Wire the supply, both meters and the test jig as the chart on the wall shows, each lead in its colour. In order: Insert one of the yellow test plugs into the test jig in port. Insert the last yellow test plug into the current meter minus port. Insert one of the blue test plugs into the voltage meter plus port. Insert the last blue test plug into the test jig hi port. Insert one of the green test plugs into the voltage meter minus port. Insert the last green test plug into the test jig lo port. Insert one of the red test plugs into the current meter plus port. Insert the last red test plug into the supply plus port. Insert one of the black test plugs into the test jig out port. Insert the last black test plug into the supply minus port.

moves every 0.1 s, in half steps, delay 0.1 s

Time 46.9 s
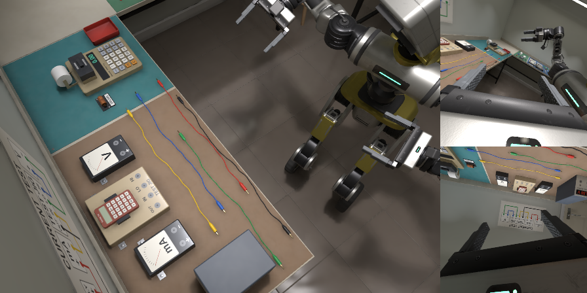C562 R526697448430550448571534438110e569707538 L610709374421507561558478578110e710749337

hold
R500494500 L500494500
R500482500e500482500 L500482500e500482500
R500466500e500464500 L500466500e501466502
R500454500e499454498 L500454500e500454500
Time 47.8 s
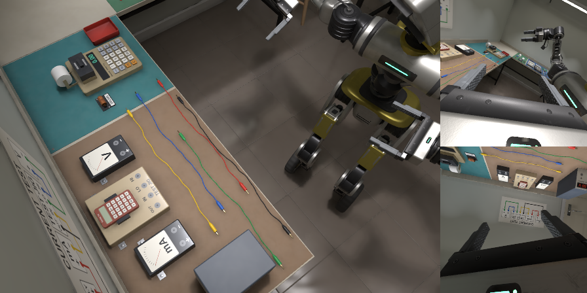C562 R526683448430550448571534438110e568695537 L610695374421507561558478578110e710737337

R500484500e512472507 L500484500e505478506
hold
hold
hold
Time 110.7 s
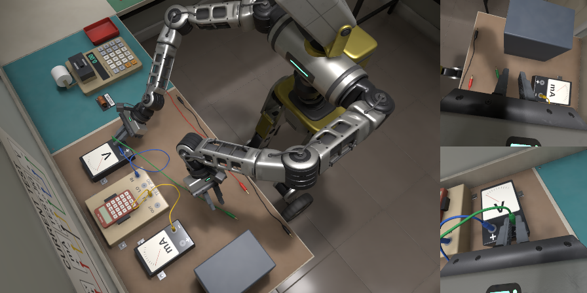C562 R407782404431560459449500586011e468713485 L501750333533582453418500443021e549687335

hold
hold
R500500500
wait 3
R500500500500500500510 L501526511500490500500
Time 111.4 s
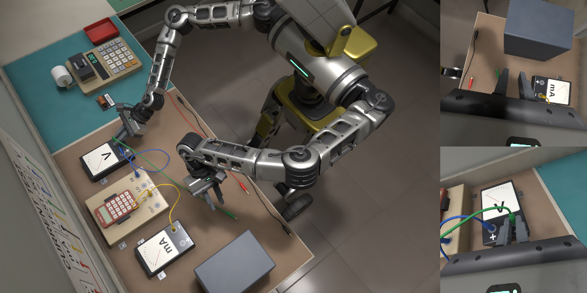C562 R407782404431560459449500586011e468713484 L501750333532582453418500443021e549686335

L502554521500480500500
L503572528500472500500
L504580531500466500500
L503584534500466500500
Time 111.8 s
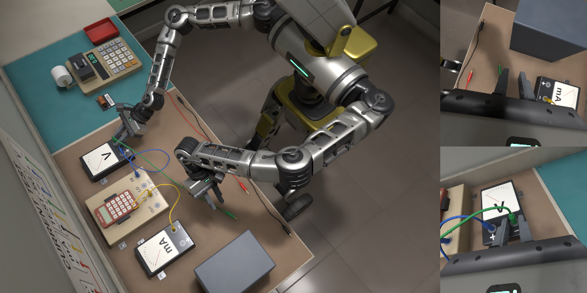C562 R407782404431560459449500586021e468713484 L501760337539582458426500433021e546694338

L502580532498470501500
L502564526498474501500
L503548519500480500500
L501526511
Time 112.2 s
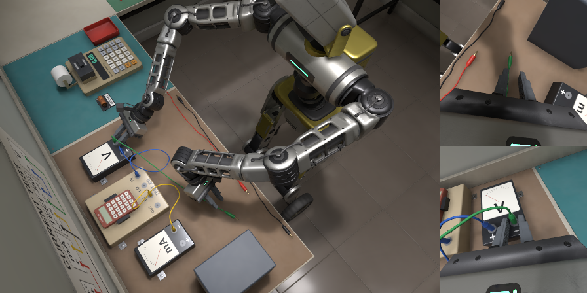C562 R407782404431560459449500586021e468713484 L502776343548582468444500417021e542707346

hold
hold
hold
L519516488e511494481
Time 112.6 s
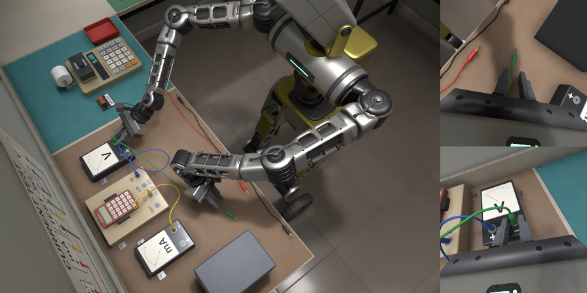C562 R407782404431560459449500586021e468713484 L502780345549582470447500415021e541709348

L538534477
L546546471
L545550473500502500500
L531544482
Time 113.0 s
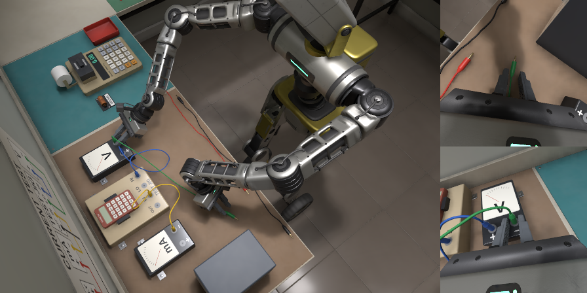C562 R408782403431560459449500586021e468713484 L510788340549582470447500415021e545710342

L515534490
L506518495
L502506499
L500502500500500500479
